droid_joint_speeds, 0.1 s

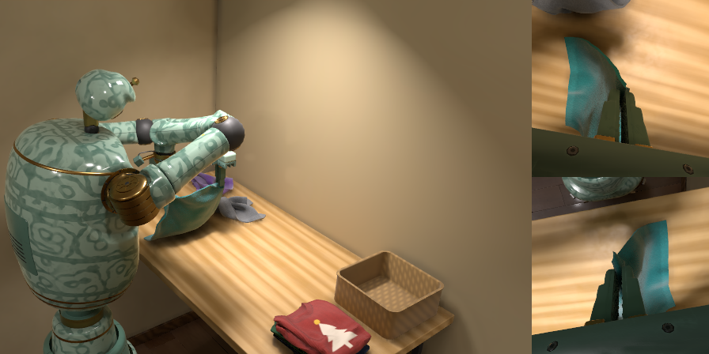R joints 119 0 -104 109 132 -84 124, 323 60 210, -2 0 -100, -6 100 0, 6. L joints 86 13 -69 78 124 -134 -69, 536 56 206, -1 0 -100, 1 -100 0, 4. Torso joints 318. Base. Camera -485 -1358 1041, 59 69 -42, 77 -63 6

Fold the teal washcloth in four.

[0.26, 0.33, 0.20, 0.15, 0.37, -0.19, -0.16, 0.94, 0.40, -0.16, -0.08, -0.32, 0.35, -0.10, 0.19, 1.00, 0.000, 0.000, 0.000, 0.00]
